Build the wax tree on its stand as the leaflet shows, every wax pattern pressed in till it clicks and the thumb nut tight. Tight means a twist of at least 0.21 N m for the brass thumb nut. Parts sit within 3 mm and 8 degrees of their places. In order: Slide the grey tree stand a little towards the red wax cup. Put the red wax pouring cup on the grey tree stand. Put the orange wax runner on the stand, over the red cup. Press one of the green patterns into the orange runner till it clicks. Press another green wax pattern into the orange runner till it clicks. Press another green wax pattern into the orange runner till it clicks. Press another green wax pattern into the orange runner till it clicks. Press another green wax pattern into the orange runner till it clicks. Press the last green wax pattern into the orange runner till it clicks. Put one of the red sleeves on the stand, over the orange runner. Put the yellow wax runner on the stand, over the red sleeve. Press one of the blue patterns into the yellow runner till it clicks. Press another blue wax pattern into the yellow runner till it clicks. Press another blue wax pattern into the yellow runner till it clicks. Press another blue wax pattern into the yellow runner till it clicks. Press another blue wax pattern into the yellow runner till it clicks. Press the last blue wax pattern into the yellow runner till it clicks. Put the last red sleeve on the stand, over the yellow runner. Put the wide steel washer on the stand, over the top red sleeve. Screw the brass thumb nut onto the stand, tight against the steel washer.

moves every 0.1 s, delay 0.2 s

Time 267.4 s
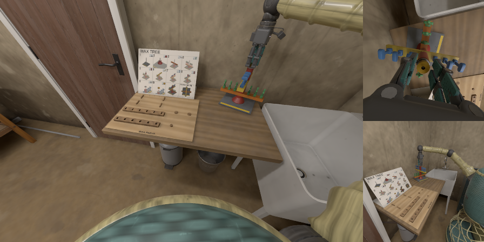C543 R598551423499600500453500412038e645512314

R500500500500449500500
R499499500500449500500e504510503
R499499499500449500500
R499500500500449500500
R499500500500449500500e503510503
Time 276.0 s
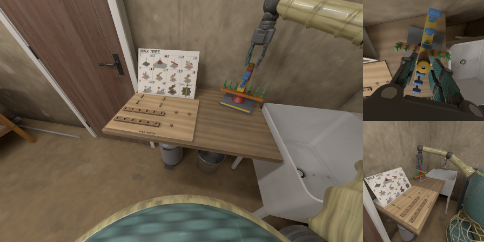C543 R598551423499600501590501457038e648521317

R498499500500464500500
R499500500500485500500
hold
hold
R499499500500500500462
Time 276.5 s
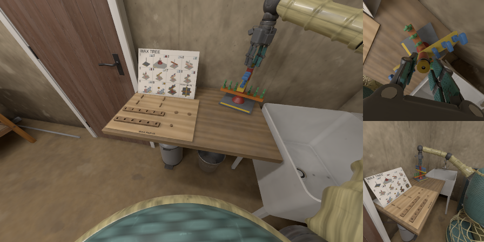C543 R598551423499600500599501517038e649523318

hold
hold
hold
R499500499500501500500
R499500499500516500500
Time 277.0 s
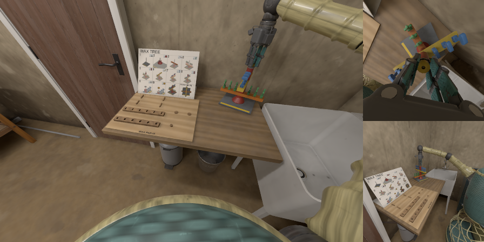C543 R598551423499600500599501517025e649523318

R499500499500536500500
R499500500500548500500e499495498
R499500500500551500500
R499499500500551500500
R499499499500552500500e498493497
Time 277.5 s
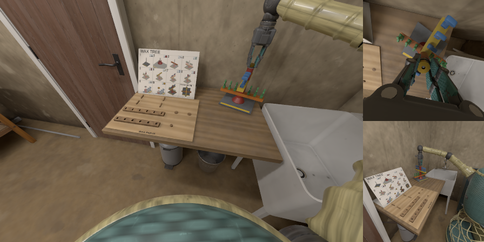C543 R598551423499600501589501453025e648520317

R499499499499551500500
R499499499499551500500e497492498
R499499500499551500500
R499499499499551500500e496492498
R499499499499552500500
